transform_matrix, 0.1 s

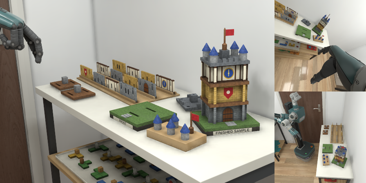R 346 -390 252, 0 0 -100, 100 0 0, 96, tips 15 -12 123, 24 105 124, 6 106 125, -10 40 68, -21 39 60. Base. Camera 499 -1369 438, 13 95 -28, 99 -15 -4
matrix: 0.000 1.000 -0.001 0.346 1.000 0.000 0.002 -0.390 0.002 -0.001 -1.000 0.252; gripper: 0.096; thumb: 0.015 -0.012 0.123; index: 0.024 0.105 0.124; middle: 0.006 0.106 0.125; ring: -0.010 0.040 0.068; little: -0.021 0.039 0.060
base: 0.000 0.000 0.000

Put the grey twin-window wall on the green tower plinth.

matrix: 0.000 1.000 -0.001 0.346 1.000 0.000 0.002 -0.391 0.002 -0.001 -1.000 0.252; middle: 0.005 0.106 0.125; ring: -0.010 0.040 0.067; little: -0.021 0.039 0.059
base: -0.001 0.000 0.026
